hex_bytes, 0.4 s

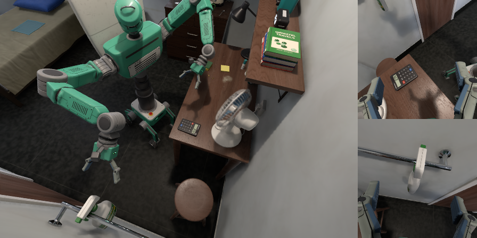R -286 650 143, -25 64 -73, -94 1 33, 116. L 69 748 725, -54 64 -54, -67 7 74, 116. Base. Camera 1030, 2 85 53, 100 -2 0

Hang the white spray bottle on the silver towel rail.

done
